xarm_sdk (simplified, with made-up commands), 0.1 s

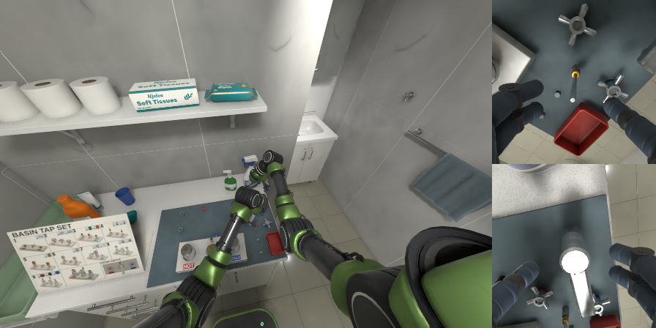R 667 -194 1047, 0 -4 -100, -12 -99 4, 66, tips 0 -43 145, 12 41 147, -12 41 146. L 500 -147 1045, -3 4 -100, 49 -87 -5, 57, tips 0 37 145, 12 -37 147, -12 -37 147. Base. Camera 116 -18 1792, 71 -14 -69, -19 -98 0
right.set_servo_cartesian([667.1, -194.0, 1047.2, 177.5, -0.4, -6.6])
right.set_gripper_position(447)
right.move_thumb(0.0, -42.5, 145.5)
right.move_index(11.5, 41.0, 146.5)
right.move_middle(-11.5, 40.8, 146.5)
left.set_servo_cartesian([500.3, -146.8, 1045.4, -177.4, 0.2, 29.7])
left.set_gripper_position(383)
left.move_thumb(0.0, 37.2, 145.3)
left.move_index(11.5, -36.7, 146.8)
left.move_middle(-11.5, -36.5, 146.5)
base.move(0.0, 0.0, 0.0)

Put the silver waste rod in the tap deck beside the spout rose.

right.set_gripper_position(451)
right.move_thumb(0.0, -42.8, 145.5)
right.move_index(11.5, 41.3, 146.6)
right.move_middle(-11.5, 41.5, 146.5)
left.set_servo_cartesian([500.7, -146.6, 1027.6, -177.5, 0.3, 29.7])
left.set_gripper_position(320)
left.move_thumb(0.0, 32.1, 145.3)
left.move_index(11.5, -31.6, 146.8)
left.move_middle(-11.5, -31.4, 146.5)
base.move(0.1, 0.1, 0.0)
